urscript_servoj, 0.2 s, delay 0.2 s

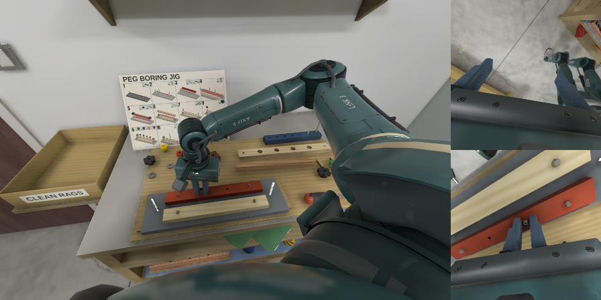R joints 95 46 -110 117 -95 74 113, 389 -171 60, 0 0 -100, 66 75 0, 15. L joints 47 114 -32 108 111 -101 4, 271 514 289, 0 0 -100, 0 -100 0, 110. Torso joints 426. Base. Head -36 42. Camera 97 -49 500, 60 -44 -67, -59 -81 0
servoj([1.6509, 0.7991, -1.9131, 2.0469, -1.6518, 1.2934, 1.9687]) # right
rq_move(221) # right
servoj([0.8231, 1.9816, -0.5566, 1.8771, 1.9331, -1.7700, 0.0770]) # left
rq_move(0) # left
set_torso([0.426])
set_base([0.000, 0.000, 0.0000])
set_head([-0.6262, 0.7315])

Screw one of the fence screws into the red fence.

servoj([1.6676, 0.7909, -1.9328, 2.0445, -1.6450, 1.2820, 1.0511]) # right
set_base([0.000, 0.000, -0.0001])
